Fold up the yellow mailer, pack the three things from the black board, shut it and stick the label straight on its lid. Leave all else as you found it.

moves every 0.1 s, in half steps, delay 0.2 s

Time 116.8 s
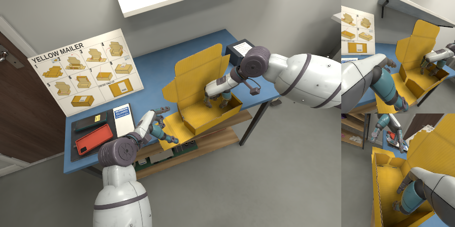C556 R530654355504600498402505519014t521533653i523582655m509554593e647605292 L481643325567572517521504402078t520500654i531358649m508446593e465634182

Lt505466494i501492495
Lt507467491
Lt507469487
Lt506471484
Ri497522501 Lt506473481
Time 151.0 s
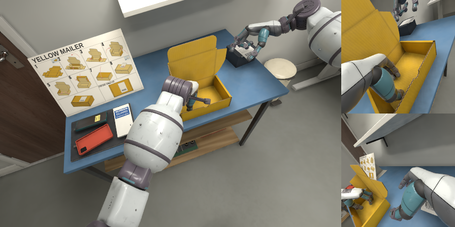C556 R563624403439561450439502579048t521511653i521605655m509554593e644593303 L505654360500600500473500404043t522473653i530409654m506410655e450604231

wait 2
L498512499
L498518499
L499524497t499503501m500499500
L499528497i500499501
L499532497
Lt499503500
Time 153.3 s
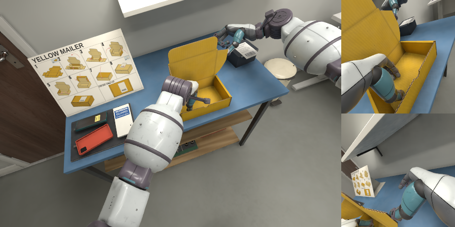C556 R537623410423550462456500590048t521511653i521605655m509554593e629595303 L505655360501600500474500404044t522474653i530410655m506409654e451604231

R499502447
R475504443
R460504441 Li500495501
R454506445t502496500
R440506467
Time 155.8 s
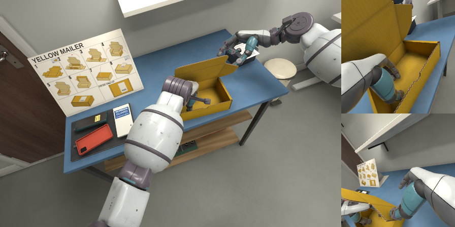C556 R546621392429558460451500587048t521511653i521605655m509554593e650606291 L505655360500600499473499404041t520475653i529415654m506412654e451604231

Li500495501m500499501
Rt500498500
Rt501499500
Rt501500500
R497508507 Li500494501
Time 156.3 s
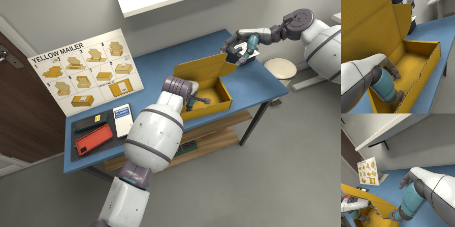C556 R547621393430559459449500586052t520507653i521605655m509554593e649604293 L505655360500600499473499404041t520475653i529416654m506411654e451604231

R497510507t501501501
hold
Rt501501501
hold
Rt500501500
R498508505500502500500
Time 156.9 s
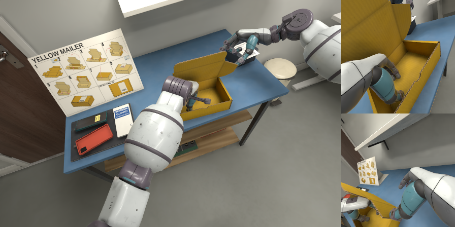C556 R547621393430559459449500586050t521509654i521605655m509554593e649604293 L505655360500600499473499404042t520475653i529415654m506411654e451604231

R498516504498508505500
R501524503495516511500t500500499
R502530501493520512500
R502528501494520513500t500499499
R498526495496512509500t500498500
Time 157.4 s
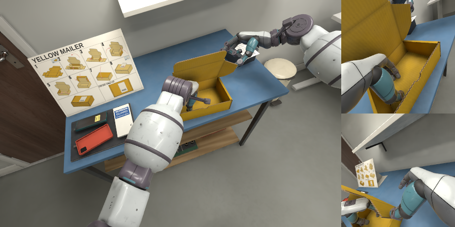C556 R547623393425555463455500589047t522512653i521605655m509554593e650606291 L505655360500600499473499404042t520475653i529415654m506411654e451604231

R496524489
R493518486t499497500
R491522485
R486520483t499497500
R480516480
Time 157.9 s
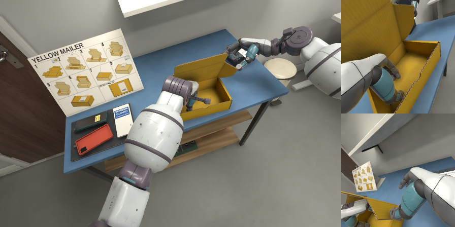C556 R546627390420550467461500592047t522512653i521605655m509554593e652612285 L505655360500600499473499404042t520476653i529415654m506411654e451604231

R474514480t498496500e507510488
R472514483
R480508491
hold
hold
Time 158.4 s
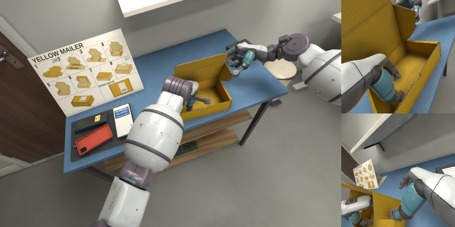C556 R542630385420550466461500592049t521510653i521605655m509554593e653614282 L505655360500600499473499404042t520475653i529415654m506411654e451604231

hold
Rt501499501
hold
R486504502
R467498496t501500500
R449490497
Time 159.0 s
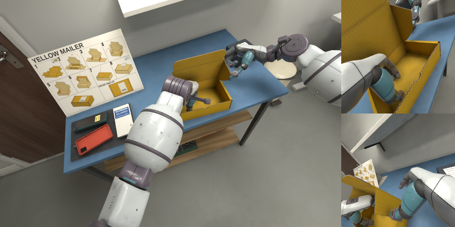C556 R542629385420550467461500592050t520509654i521605655m509554593e653615282 L505655360500600499473499404042t520476653i529415654m506411654e451604231

R441484505t502501500
R440480522500502500500t502501500
R442482538t503501500
R446484553
R456490561t503502500
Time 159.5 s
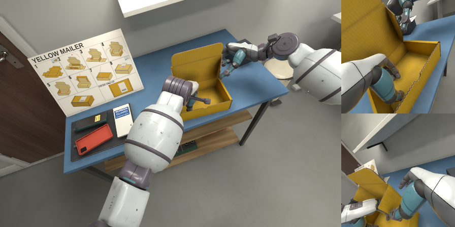C556 R531626385420550467461500592050t520509653i521605655m509554593e646614285 L505655360500600499473499404042t520476653i529415654m506411654e451604231

R467498566t503503500
R476506568 L499538497
R483510558t502504500
R491508535
R506506501t501505500 L499538497500500500500
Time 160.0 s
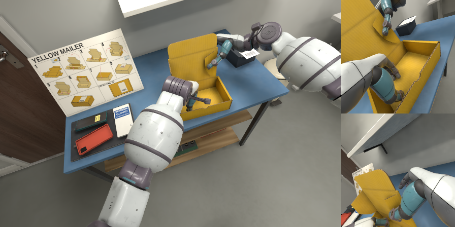C556 R521623399420550466461500592051t522508653i521605655m509554593e631606295 L505655360500600500473500404042t520475653i529415654m506411654e451604231

R529504469t501506500
R545504448t500506500e580534461
R553504440
R556504448t498503500
R559506465t498502500
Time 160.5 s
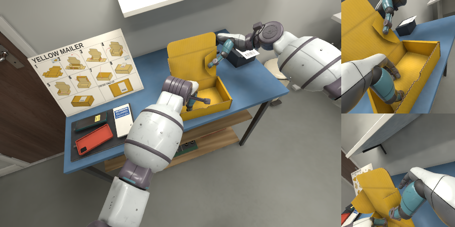C556 R524623397420550467462499593047t524512653i521605655m509554593e636608293 L505655360500600499473500404042t521475653i529414654m506411654e451604231

R561504481t499500500
R562502488t500497500
R562502499501494494500t500497500
R560500518505488485500
R545500526506486481500
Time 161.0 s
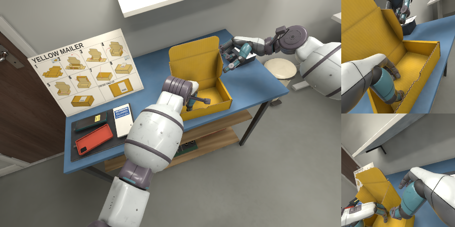C556 R539622387420550468462499593046t522513653i521605655m509554593e652612284 L505655360500600499473500404042t521475653i529414654m506411654e451604231

R522504520t500499500
hold
hold
hold
Rt500499500i500502500m500500501
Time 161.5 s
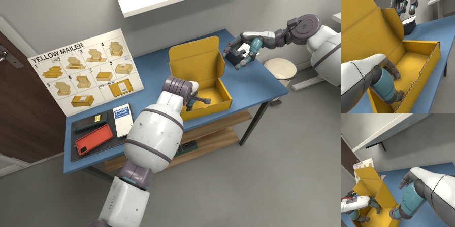C556 R549622390427559464456500590048t521511653i521605655m509554593e656607288 L505655360500600500473500404042t521475653i529414654m506411654e451604231

Rt500494501i502508501m499501514
Rt500486501i505512501m498514539
Rt500481499i507518499m497549555
Rt500483497i506512499m498565543
Rt500490498i504510498m499551518
Rt500495499m500527501
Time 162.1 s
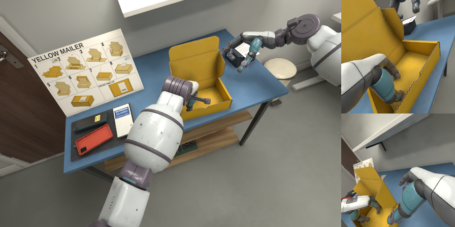C556 R549621390427559464456500590090t521494653i527623655m506586647e656607288 L505655360500600500473500404042t520475653i529414654m506411654e451604231

Rm500514499
hold
hold
hold
R521506507499498502500 L499516497
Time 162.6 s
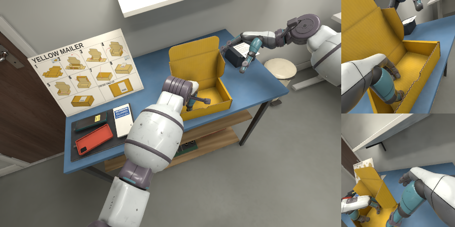C556 R549621390427559464456500590119t521486652i530629654m505630654e656607288 L505655360500600500473500404042t520475653i529414654m506411654e451604231

R543506510498498504500 L499494497t501503501i500492501m500495501
R560504513498500504500 L499464497t501513501i500483501m500486501
R556500507498500504500 L501434498t500520501i500477501m500482501
R539500502 L502420496t500518500i500482500m500483500
L504426491m500490499
L507434475m500495499
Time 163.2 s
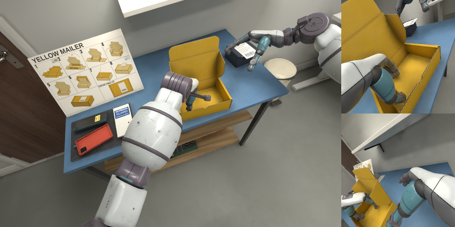C556 R559622392426557464455500590119t521486652i530629654m505630654e660607286 L505648360500600500473500404069t521486654i529397655m506397655e449602231

L508446453e468484477
L508464423502506501500
L501476404504512500500
L469488408504522500500
L431490428504532500500
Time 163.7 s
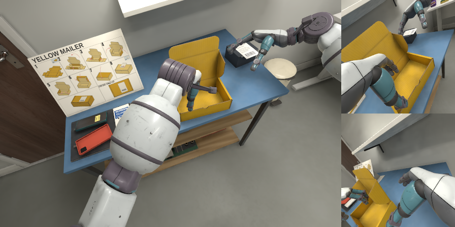C556 R560622392426556463455500589119t521486652i530629654m505630654e661607286 L506632351500600501472501404089t521497653i529387655m506387654e442598227

L402496455503538499500
L390500476501538498500
L386502491498538499500
L384502499497538501500
L386502507497536501500
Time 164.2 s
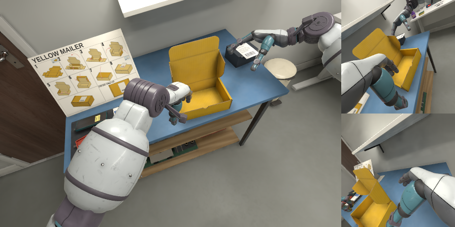C556 R560622392426556463455500589119t521486652i530629654m505630654e661607286 L490629335500600506448505415090t521497653i529387655m506387654e427592209

L386506511497536501500
L386508515497534501500
L387512518497534501500
L388512521497532501500
L391516520497532503500
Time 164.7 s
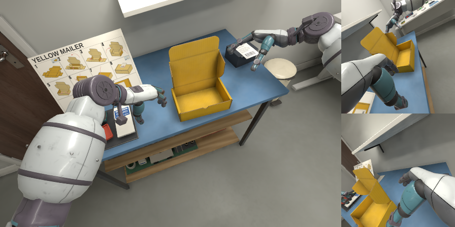C556 R560622392426556463455500589119t521486652i530629654m505630654e661607286 L462630337501600505424504435090t521497653i529387655m506387654e423585209

L392520522497532503500e519468572
L396528524496532505500
L405538522494526504500
L425546517493520506500
R500502500499500502500 L457534509
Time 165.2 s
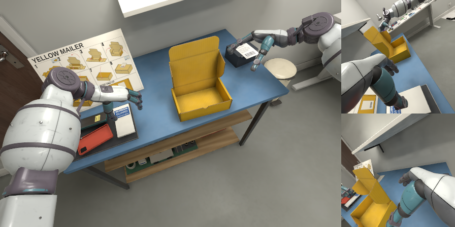C556 R560622391426557463455500589119t521486652i530629654m505630654e661607286 L435634342502600503408503460090t521497653i529387655m506387654e427579225

R500500500 L483514504498504505500
hold
L501500498
hold
hold
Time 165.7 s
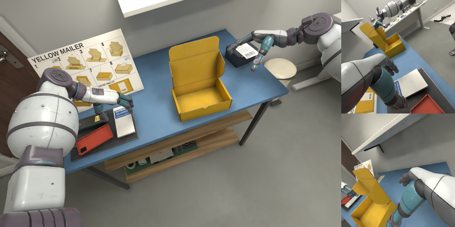C556 R560622392426556463455500589119t521486652i530629654m505630654e661607286 L424640345501600501405501469090t521497653i529387655m506387654e433575236

hold
R503498497 L501498498
L502496495
R502498496
hold
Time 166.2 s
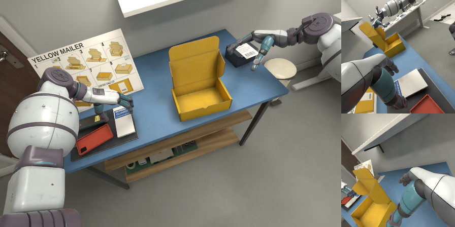C556 R560622392426556463455500589119t521486652i530629654m505630654e661607286 L425640344500600500405500469090t521497653i529387655m506387654e433575236

hold
hold
hold
hold
hold
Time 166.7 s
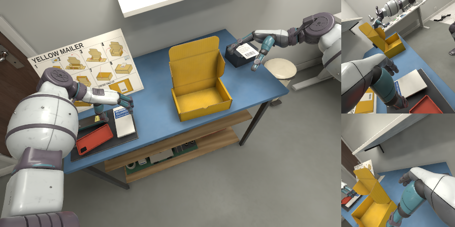C556 R561622391426556463455500589119t521486652i530629654m505630654e661607286 L425640344500600500405500469090t521497653i529387655m506387654e432575235

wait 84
L501502503t500501500i500499500m500499500
L506516507498502499500
L511532514
L510550511
L504554506
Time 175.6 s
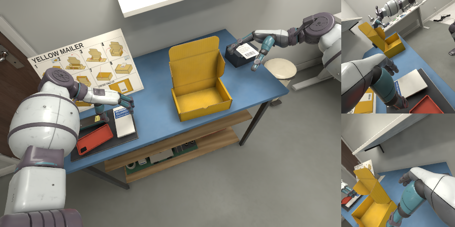C556 R561621391426556463455500589119t521486652i530629654m505630654e661607286 L425642344500600500405500469091t521498653i529387655m506387654e433575236

L500544500
L500524500
L500510500
hold
hold
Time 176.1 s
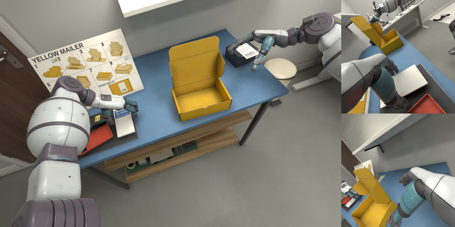C556 R561622391426556463455500589119t521486652i530629654m505630654e661607286 L426652346500600500405500469091t521498653i529386655m506386654e438578241

hold
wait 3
L499498497
hold
hold
hold
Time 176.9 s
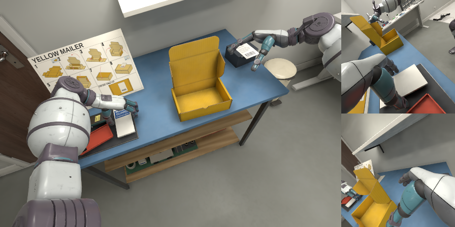C556 R561622391426556463455500589119t521486652i530629654m505630654e661607286 L426652346500600500405500469091t521498653i529386655m506386654e438578241

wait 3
L500502500
L500506500
L500510500
L500514500
L500514500
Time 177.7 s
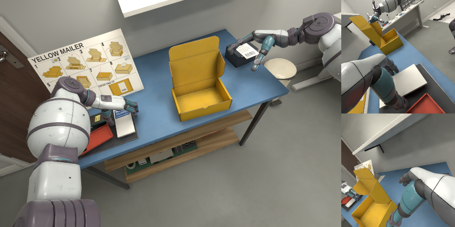C556 R561622391426556463455500589119t521486652i530629654m505630654e661607286 L426652345500600500405500469091t521498653i529386655m506386654e438578241

L500514500
L500500500t500499500
hold
hold
hold
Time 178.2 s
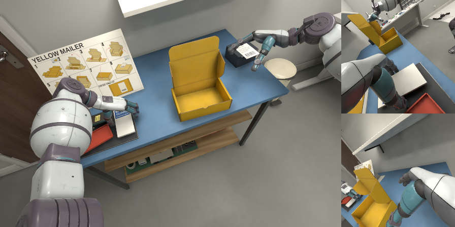C556 R561622391426556463455500589119t521486652i530629654m505630654e661607286 L427654345499600499405499469091t521498653i529386655m506386654e439579241

hold
hold
hold
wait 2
L502498501t500498500i500502500m500503500
L502496501t500494500i500506500m500507500
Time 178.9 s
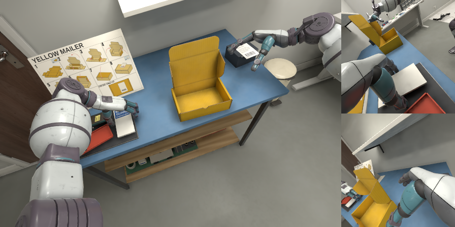C556 R561622391426556463455500589119t521486652i530629654m505630654e661607286 L426654346500600500405500469091t522498653i529386655m506386654e439579241

L502496501500502500500t500491500i500509500m500510500
Lt500489500i500510500m500510500
Lt500489500i500510500m500510500
Lt500501500i501500500m500501500
Lt500494500i500502500m500501500
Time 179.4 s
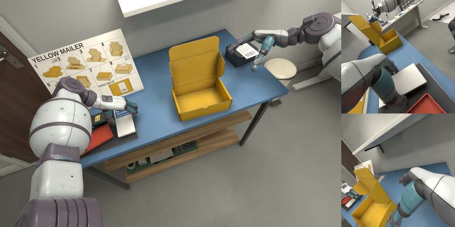C556 R561622391426556463455500589119t521486652i530629654m505630654e661607286 L427653346500600500405500470074t522491653i529396655m506396655e439578241

L500498500t500486499i500506499m500503499
L500488500t500481499i500510499m500505499
L500474500m500506499
L500454500t501481499i500513500m500509499
L505438498500498500500
L526424496501488498500
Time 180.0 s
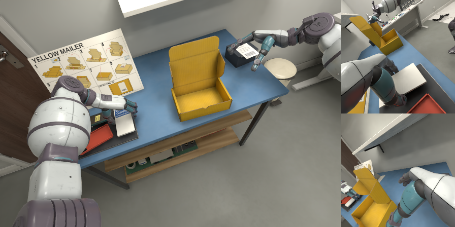C556 R561622391426556463455500589119t521486652i530629654m505630654e661607286 L427651346500600500405500470072t522489653i530397654m506396655e438578240

L554420491501476498500
L576434486501466498500e452518415
L590454485501462498500
L596472485501458498500
L597482488502458496500
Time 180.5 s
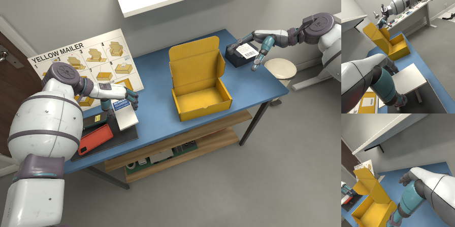C556 R561622391426556463455500589119t521486652i530629654m505630654e661607286 L435633344499600500410499457072t522489653i530398655m506397655e429579228

L594486489502458496500
L594490489502458496500
L595492492502458496500
L595496492501460498500e498514479
L594498495501460498500
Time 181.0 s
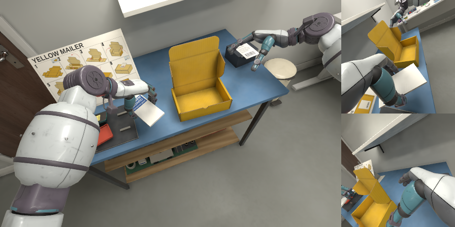C556 R561622391426556463455500589119t521486652i530629654m505630654e661607286 L459628341499600500431499427072t522489653i530398655m506397655e424584213

L593500497501460498500
L592502499501458498500
L591502503502458501500
L592506505502460501500
L592510510500460500500
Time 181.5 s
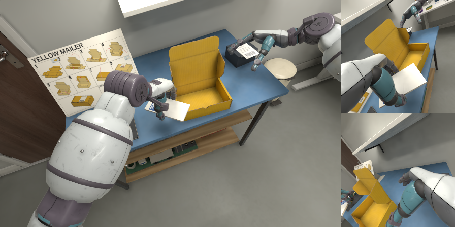C556 R561622391426556463455500589119t521486652i530629654m505630654e661607286 L482627339500600500462500408072t522489653i530398655m506397655e426589212

L589510517500458500500
L588512523500458500500
L584518537499460502500e577536564
L578522552499460502500e583530574
L553524574501468503500e580516577
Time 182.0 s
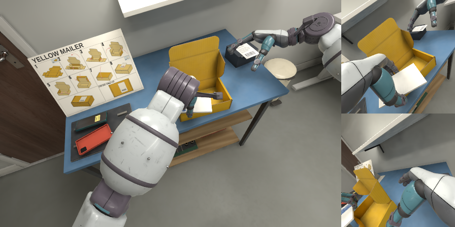C556 R561622391426556463455500589119t521486652i530629654m505630654e661607286 L504629342501600500497500400072t522489653i530398655m506397655e439600222

L528526585501478503500
L509518563501488503500
hold
hold
L496498498
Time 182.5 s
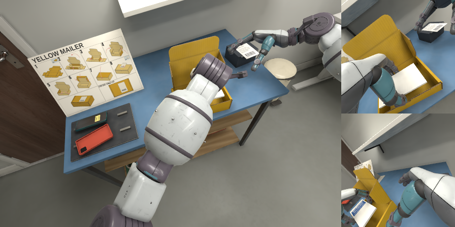C556 R561622391426556463455500589119t521486652i530629654m505630654e661607286 L516634358500600500521500402072t522489653i530398655m506397655e457603238

hold
hold
hold
L499502502
hold
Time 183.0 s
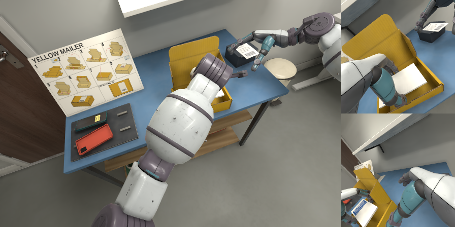C556 R561622391426556463455500589119t521486652i530629654m505630654e661607286 L516635359500600501522501402072t522489653i530398655m506397655e457604238

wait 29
Li499511499m501507499
hold
hold
hold
hold
hold
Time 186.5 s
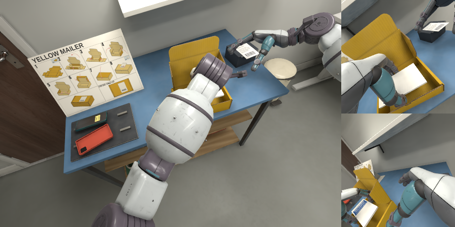C556 R561622391426556463455500589119t521486652i530629654m505630654e661607286 L516635359500600501522501402072t522489653i529398655m506397655e457604238

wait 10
L498516510502500501500
L495532517506500501500
L495550517
L498556510
L499558506502500501500
L501558503e507514490
L499548502
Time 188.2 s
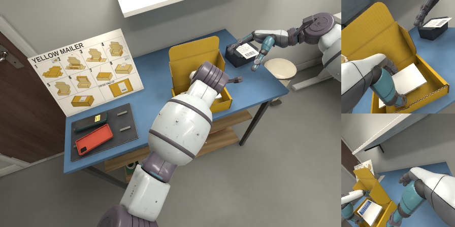C556 R561622391426556463455500589119t521486652i530629654m505630654e661607286 L515643362500600503522503402072t522489653i529398655m506397655e459606237

L498536499
L500518500
hold
hold
hold
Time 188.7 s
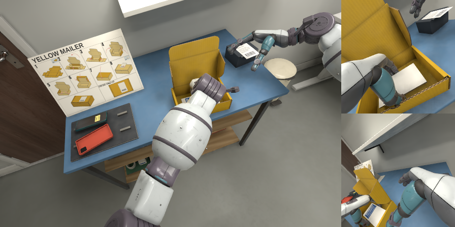C556 R561622391426556463455500589119t521486652i530629654m505630654e661607286 L515654363499600504522504402072t522489653i529398655m506397655e461609235

hold
hold
L501500498
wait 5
Lt501487499i500507499m500505499
Lt500497500i500502500m500501500
Lt500501500i500499500m500499500
hold
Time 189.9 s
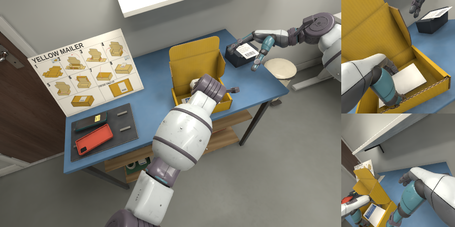C556 R561622391426556463455500589119t521486652i530629654m505630654e661607286 L515654362499600504522504402072t522489653i529398655m506397655e461609235

Lt500501500m500499500
Lt500501500i500499500m500499500
Lt500502500i500498500m500498500
Lm500497499
Lt500502500
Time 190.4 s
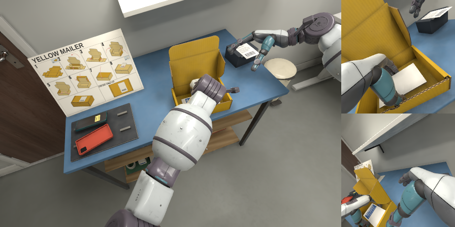C556 R561622391426556463455500589119t521486652i530629654m505630654e661607286 L515654362499600504522504402075t522491653i529395655m506396655e461609235

Lt500503500
L500492500
L500474500m500498500
L500454500t501503499m500497500
L501442498t501503499
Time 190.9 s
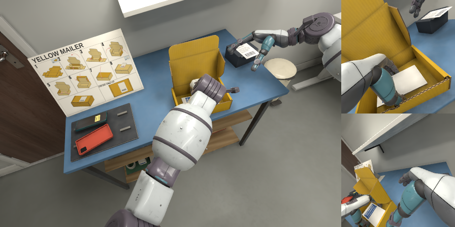C556 R561622391426556463455500589119t521486652i530629654m505630654e661607286 L515654362499600504522504402077t521492654i529394655m506395654e461609235

L502440496t500500499i500499500
L502440496t499498500m499500500e487478514
L502440490m500501500e484478511
L508440471m500501500
L510448458t500499500
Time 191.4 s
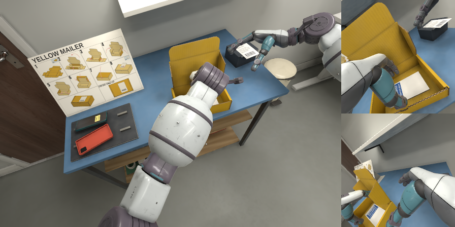C556 R561622391426556463455500589119t521486652i530629654m505630654e661607286 L515640362499600504522504402080t522493653i529393655m506392654e459606237

L507470468
hold
hold
hold
hold
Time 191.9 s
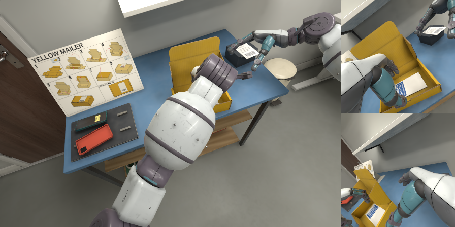C556 R561621391426556463455500589119t521486652i530629654m505630654e661607286 L517630355499600504522504403078t521491653i529393655m506393654e455604236

hold
hold
L487492459t500501500i500499500m500499500
L473484423500498500500t500504500i500495500m500496500
L444482410500494500500t500505500m500495500e437498429
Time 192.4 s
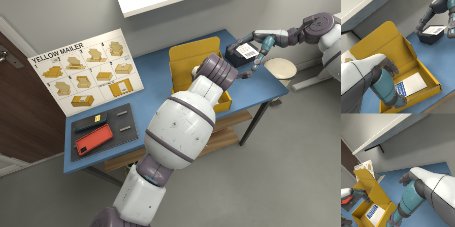C556 R561622391426556463455500589119t521486652i530629654m505630654e661607286 L517630356499600504522504402078t521491653i529393655m506393654e456604236

L422484424498492499500e433488429
L401490441496492498500e433482429
L395496451496492498500e437480429
L390498462498490499500e443476431
L387496468498490499500
